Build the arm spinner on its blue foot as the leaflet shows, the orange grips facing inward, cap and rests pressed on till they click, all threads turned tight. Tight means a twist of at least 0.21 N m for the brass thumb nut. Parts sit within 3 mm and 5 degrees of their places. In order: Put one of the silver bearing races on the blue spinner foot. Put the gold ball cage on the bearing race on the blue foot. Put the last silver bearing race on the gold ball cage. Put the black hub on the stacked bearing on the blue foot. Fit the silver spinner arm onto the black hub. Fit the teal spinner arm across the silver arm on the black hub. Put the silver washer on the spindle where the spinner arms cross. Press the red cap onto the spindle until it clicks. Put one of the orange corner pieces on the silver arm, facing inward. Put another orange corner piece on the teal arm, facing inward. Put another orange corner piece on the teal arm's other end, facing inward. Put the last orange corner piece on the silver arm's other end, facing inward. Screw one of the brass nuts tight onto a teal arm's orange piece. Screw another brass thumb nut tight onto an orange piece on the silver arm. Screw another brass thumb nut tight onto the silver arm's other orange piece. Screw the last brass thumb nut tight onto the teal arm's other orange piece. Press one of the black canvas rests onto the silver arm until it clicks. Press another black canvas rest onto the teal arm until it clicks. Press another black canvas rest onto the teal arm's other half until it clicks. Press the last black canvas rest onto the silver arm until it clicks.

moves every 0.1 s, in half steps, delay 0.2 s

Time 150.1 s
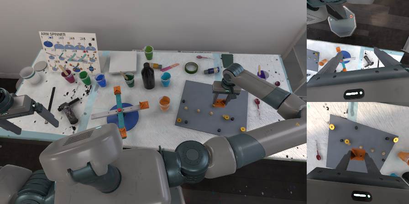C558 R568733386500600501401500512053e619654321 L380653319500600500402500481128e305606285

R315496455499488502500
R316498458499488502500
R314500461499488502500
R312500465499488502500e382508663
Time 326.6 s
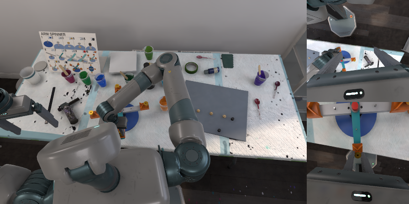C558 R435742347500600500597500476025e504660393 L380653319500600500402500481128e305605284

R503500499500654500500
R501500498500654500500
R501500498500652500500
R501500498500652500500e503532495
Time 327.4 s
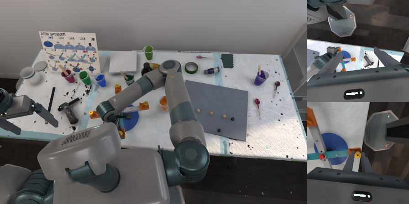C558 R435742347500600500470500405025e506671392 L380653319500600500402500481128e306606284

R502500497500654500500
R501500498500652500500
R501498498500652500500
R501498498500652500500
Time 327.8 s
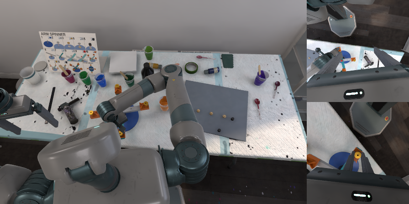C558 R435742346500600500410500457025e507678390 L380653319500600500402500481128e306605284

R503500499500654500500
R503500499500634500500
R503500499500590500500
R503498499500548500513
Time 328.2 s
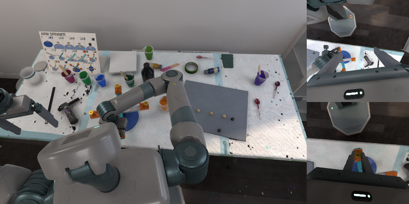C558 R435742347500600500406500535025e508685388 L380653319500600500402500481128e306605284

hold
hold
hold
R502500497500478500500e498486503
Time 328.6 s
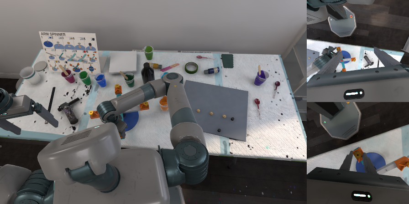C558 R435742347500600500415500553038e508687388 L380653319500600500402500481128e306606284

R502500497500436500500
R502498497500394500500
R501498498500366500500
R503498499500352500500
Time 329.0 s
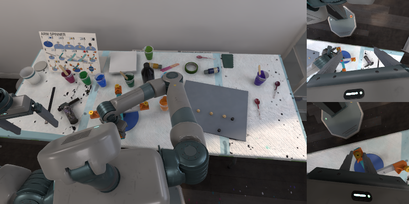C558 R435742346500600500405500531038e508684388 L380653319500600500402500481128e305605284

R503498499500348500500
R503498499499346502500
R503498499500348500500
R502498497500348500500
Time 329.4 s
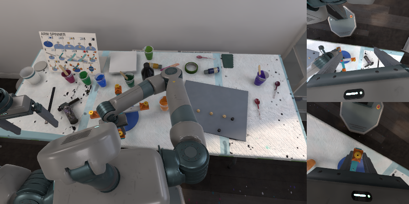C558 R435742347500600500411500454038e507677390 L380653319500600500402500481128e305605284

R503498499500348500500e490452508
R501498498500346500500
R503498499500346500500
R503498499500346500500
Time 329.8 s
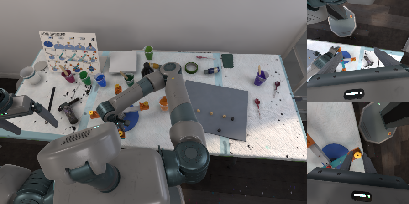C558 R435742347500600500472500404038e506671392 L380653319500600500402500481128e305605284

R504498498500346500500
R501498498500348500500
R501498498500348500500
R501498498500348500500
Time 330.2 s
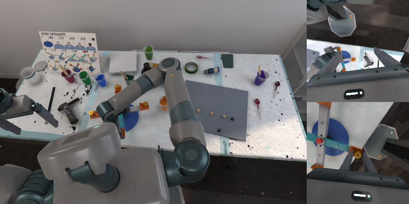C558 R435742347501600500551500414038e505665392 L380653319500600500402500481128e306605284

R503498499500346500500
R503498499500346500500
R503498499500346500500
R503498499500348500500
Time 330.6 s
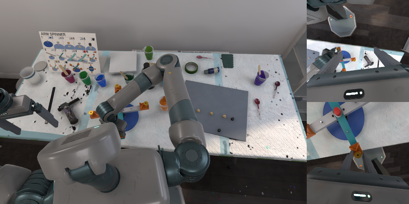C558 R435742346501600500595500469038e504661393 L380653319500600500402500481128e306605284

R501498498500348500500
R501498498500346500500e495466501
R502500497500346500500
R501498498500346500500
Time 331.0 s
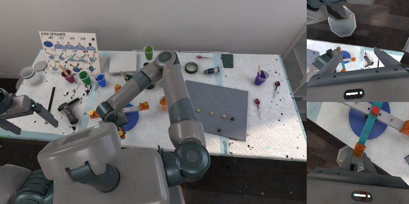C558 R435742347500600501583499556038e503655393 L380653319500600500402500481128e306605284

R504498498500348500500
R503498499499348502500
R503498499500346500500
R503498499500366500500
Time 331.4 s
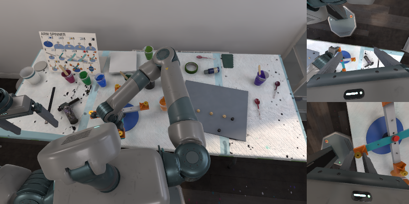C558 R435742347500600501515499599038e501650393 L380653319500600500402500481128e306605284

R501498498500410500500
hold
hold
hold
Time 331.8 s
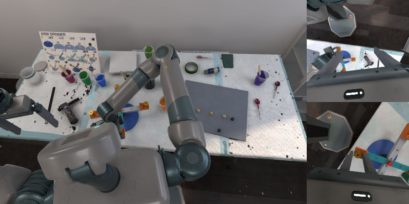C558 R435742347499600500459499591038e501647392 L380653319500600500402500481128e306605284

R503498499500498500500
hold
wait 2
R504500498500500500462
hold
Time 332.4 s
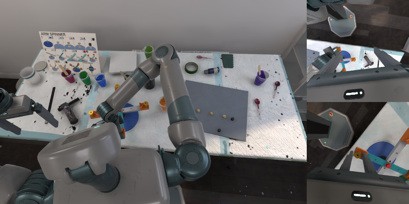C558 R435742347500600500457500590038e501647392 L380653319500600500402500481128e306605284

hold
hold
R501498498500522500500
R501498498500564500500
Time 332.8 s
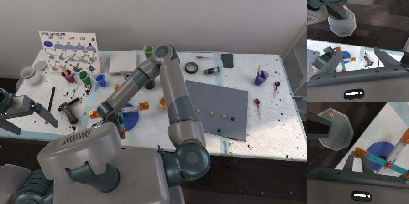C558 R435742347499600500456500590027e501647392 L380653319500600500402500481128e306605284

R501498498500606500500e502516501
R501500498500634500500 Le499502502
R503500499500646500500
R503500499500652500500
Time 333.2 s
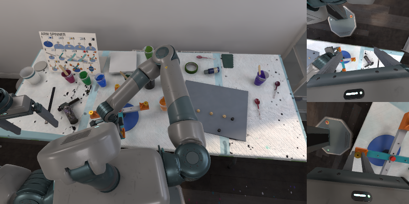C558 R435742347500600500498500600027e501649393 L380653319500600500402500481128e305605285

R503498499500654500500
R503498499500654500500e511528502
R501500498502654501500
R501500498502652501500
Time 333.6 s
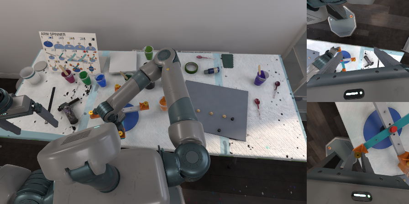C558 R435742347500600500571500570027e503654393 L380653319500600500402500481128e306605284

R501500498502652501500
R503500499500654500500
R504500498500654500500
R503498499500654500500
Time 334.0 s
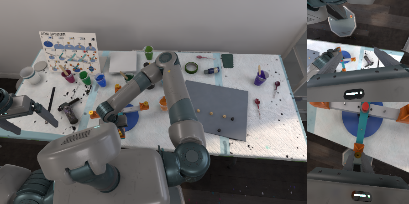C558 R435742347500600501600500507027e503657393 L380653319500600500402500481128e306605284

R504500498500654500500e508532498
R503498499500654500500
R502500497500654500500
R501500498500652500500
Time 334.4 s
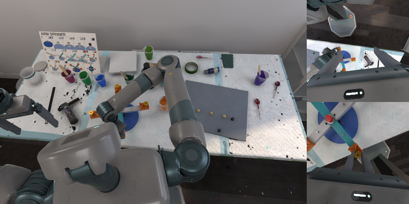C558 R435742347500600500573500432027e505663393 L380653319500600500402500481128e305605284

R501500498500652500500
R501500498500652500500
R501500498499654502500
R504500498499654502500
